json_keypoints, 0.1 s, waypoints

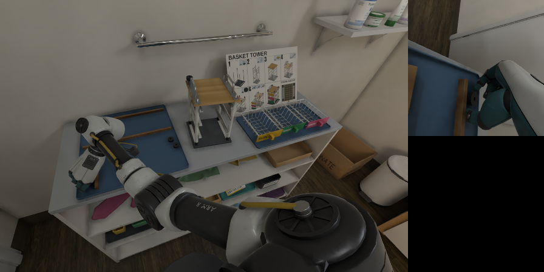R 599 -14 20, 39 31 -87, -61 79 0, 22, tips 14 21 124, 15 73 125, 6 43 74, -10 41 66, -22 39 59. Base. Head -43 43. Camera 85 -58 627, 49 -50 -72, -68 -73 5
{"arm": {"points": [552.4, -51.3, 124.1, 612.4, -31.1, 20.1, 586.6, 2.1, 20.1], "thumb": [14.1, 21.2, 124.2], "index": [15.0, 72.9, 125.1], "middle": [6.4, 43.5, 74.2], "ring": [-10.2, 40.5, 65.7], "little": [-21.5, 38.7, 59.3]}, "base": [0.0, 0.0, 0.000], "head": [-0.751, 0.750]}

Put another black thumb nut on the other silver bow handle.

{"arm": {"points": [551.8, -51.6, 123.2, 612.2, -31.9, 19.3, 586.6, 1.5, 19.2], "thumb": [14.8, 22.7, 124.3], "index": [14.9, 72.8, 125.1], "middle": [6.4, 43.5, 74.3], "ring": [-10.2, 40.7, 65.5], "little": [-20.7, 38.6, 58.7]}, "base": [-0.2, 0.0, -0.001], "head": [-0.749, 0.748]}
